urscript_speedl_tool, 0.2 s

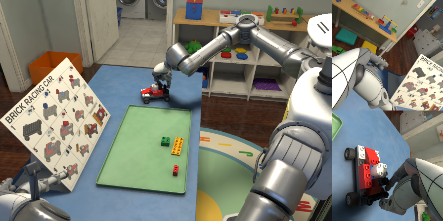R 6 644 1170, 25 93 28, -85 7 52, 11, tips 15 32 134, 17 70 135, 6 47 80, -11 43 71. L -275 464 407, 2 40 92, 96 -26 9, 104, tips 9 10 133, 25 -112 135, 6 -113 135, -11 -113 131. Camera 1459, 1 56 83, 100 -2 0

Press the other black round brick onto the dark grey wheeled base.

speedl(in_tool([0.000, 0.000, 0.000, 0.00, 0.00, 0.00]), a=5) # right
rq_move(240) # right
set_thumb([0.004, 0.021, 0.000]) # right
set_index([0.001, -0.018, 0.000]) # right
set_middle([0.000, 0.000, 0.000]) # right
set_ring([0.000, 0.000, 0.000]) # right
speedl(in_tool([0.000, 0.000, 0.000, 0.00, 0.00, 0.00]), a=5) # left
rq_move(0) # left
set_thumb([0.000, 0.000, 0.000]) # left
set_index([0.000, 0.000, 0.000]) # left
set_middle([0.000, 0.000, 0.000]) # left
set_ring([0.000, 0.000, 0.000]) # left
